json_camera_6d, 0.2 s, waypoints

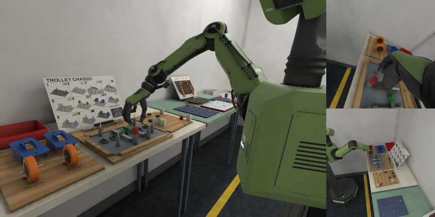R -117 51 756, -5 97 23, -86 8 -51, 35, tips 15 21 124, 24 71 125, 6 72 125, -10 40 66. Base. Camera 383, 6 -96 -26
{"arm": {"position": [-0.117, 0.051, 0.756], "rotation": [0.515, 0.224, -0.827, -0.855, 0.075, -0.512], "gripper": 0.035, "thumb": [0.015, 0.021, 0.124], "index": [0.024, 0.071, 0.125], "middle": [0.006, 0.072, 0.125], "ring": [-0.010, 0.040, 0.066]}, "base": [0.000, 0.000, 0.000]}

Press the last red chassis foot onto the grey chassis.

{"arm": {"position": [-0.117, 0.051, 0.756], "rotation": [0.505, 0.227, -0.833, -0.861, 0.071, -0.503], "gripper": 0.036, "thumb": [0.015, 0.021, 0.125], "index": [0.024, 0.071, 0.125], "middle": [0.006, 0.072, 0.125], "ring": [-0.010, 0.040, 0.066]}, "base": [0.000, 0.000, -0.022]}
